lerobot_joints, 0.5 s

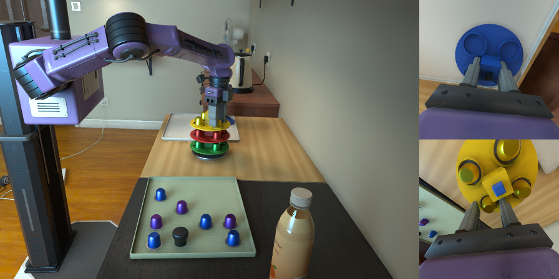R joints 118 21 56 79 95 89 -121, 569 -108 145, 0 0 -100, 62 78 0, 42. L joints 107 30 43 64 -35 -76 37, 625 288 31, 0 0 -100, 7 100 0, 38. Torso joints 646. Base. Camera 457 -1099 490, 8 92 -38, 100 -7 3
{"right_j1.pos": 118.0, "right_j2.pos": 20.8, "right_j3.pos": 56.0, "right_j4.pos": 79.3, "right_j5.pos": 95.1, "right_j6.pos": 88.6, "right_j7.pos": -121.4, "right_grip.pos": 45, "left_j1.pos": 107.1, "left_j2.pos": 29.7, "left_j3.pos": 42.9, "left_j4.pos": 64.0, "left_j5.pos": -35.3, "left_j6.pos": -76.1, "left_j7.pos": 37.4, "left_grip.pos": 40, "t1.pos": 646.2, "forward.pos": 0.0, "left.pos": 0.0, "turn_left.pos": 0.0}

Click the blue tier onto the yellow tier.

{"right_j1.pos": 124.7, "right_j2.pos": 30.6, "right_j3.pos": 54.2, "right_j4.pos": 90.6, "right_j5.pos": 93.7, "right_j6.pos": 89.9, "right_j7.pos": -121.6, "right_grip.pos": 45, "left_j1.pos": 114.3, "left_j2.pos": 27.7, "left_j3.pos": 45.1, "left_j4.pos": 70.6, "left_j5.pos": -33.2, "left_j6.pos": -81.7, "left_j7.pos": 45.1, "left_grip.pos": 27, "t1.pos": 646.9, "forward.pos": 0.0, "left.pos": 0.0, "turn_left.pos": 0.0}
